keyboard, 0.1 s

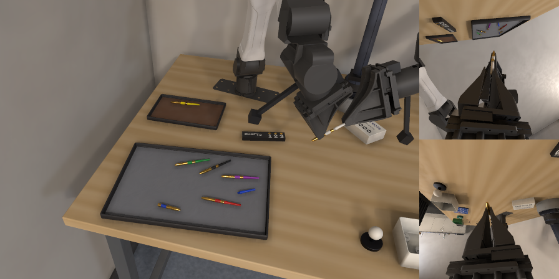R 225 475 582, 57 82 -3, -18 15 97, 5. L 291 455 601, -95 30 -10, 0 -33 -94, 16. Camera 1398, 0 64 77, 100 0 0

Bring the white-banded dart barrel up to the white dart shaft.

R> x5 L> w1 i11 q6 j2 x1
